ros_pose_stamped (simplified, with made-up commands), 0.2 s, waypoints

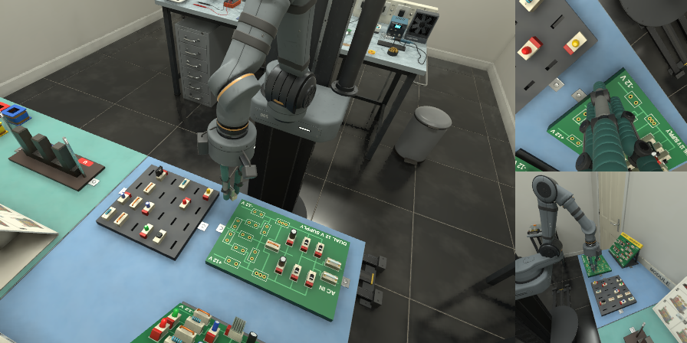R 435 -3 897, 0 -1 -100, -100 -5 0, 19. Base. Camera 843 193 1466, -65 -20 -73, -39 92 9
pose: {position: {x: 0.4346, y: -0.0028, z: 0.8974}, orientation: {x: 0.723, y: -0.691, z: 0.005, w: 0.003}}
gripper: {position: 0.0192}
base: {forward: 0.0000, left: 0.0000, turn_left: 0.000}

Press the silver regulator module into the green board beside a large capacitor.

pose: {position: {x: 0.4254, y: 0.0620, z: 0.8964}, orientation: {x: 0.815, y: -0.580, z: 0.002, w: 0.000}}
gripper: {position: 0.0002}
base: {forward: 0.0000, left: -0.0001, turn_left: 0.000}
